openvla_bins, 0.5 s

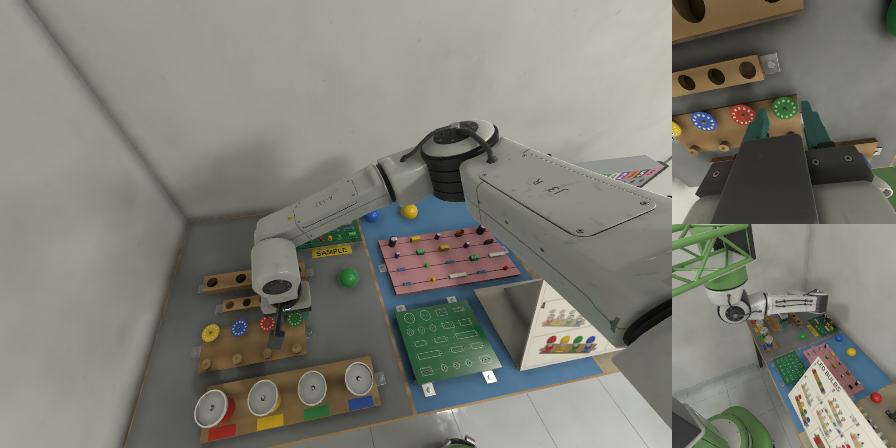R -101 217 570, -1 64 77, 99 -12 11, 48. Base. Camera 616, 0 -64 -77

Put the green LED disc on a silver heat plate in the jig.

128 133 134 128 128 128 97 128 128 128
